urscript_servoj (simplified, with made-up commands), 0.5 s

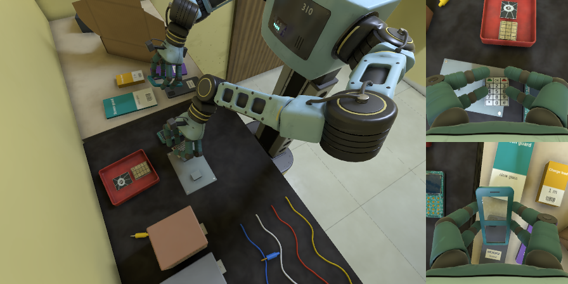R joints 42 37 -43 122 39 -100 137, 496 -141 77, 47 6 -88, 13 -99 0, 46, tips 19 -34 130, 19 28 130, -19 28 131, -19 -34 131. L joints 101 31 -116 106 -129 68 9, 566 116 43, 62 10 -78, 17 -99 0, 18, tips 19 17 107, 19 -17 107, -19 -21 109, -19 21 109. Torso joints 708. Base. Camera 622 405 597, -27 -42 -87, -88 48 4
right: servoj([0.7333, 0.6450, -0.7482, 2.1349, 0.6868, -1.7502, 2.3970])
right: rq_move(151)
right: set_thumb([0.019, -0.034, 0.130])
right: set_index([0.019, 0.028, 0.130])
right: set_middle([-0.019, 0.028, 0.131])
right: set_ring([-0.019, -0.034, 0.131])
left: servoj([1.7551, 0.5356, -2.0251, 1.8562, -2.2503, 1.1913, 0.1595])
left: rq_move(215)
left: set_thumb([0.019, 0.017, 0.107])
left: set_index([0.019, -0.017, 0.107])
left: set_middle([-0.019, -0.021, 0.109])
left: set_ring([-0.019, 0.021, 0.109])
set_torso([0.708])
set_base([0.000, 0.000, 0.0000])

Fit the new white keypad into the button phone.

right: servoj([0.7333, 0.6444, -0.7490, 2.1342, 0.6860, -1.7498, 2.3970])
right: rq_move(185)
right: set_thumb([0.019, -0.003, 0.121])
right: set_index([0.019, -0.016, 0.104])
right: set_middle([-0.019, -0.016, 0.105])
right: set_ring([-0.019, 0.013, 0.111])
left: servoj([1.7298, 0.3291, -1.9987, 1.8606, -2.2542, 1.2627, 0.2589])
left: rq_move(216)
left: set_index([0.019, -0.016, 0.106])
left: set_middle([-0.019, -0.016, 0.106])
left: set_ring([-0.019, 0.016, 0.106])
set_base([0.000, 0.000, 0.0002])
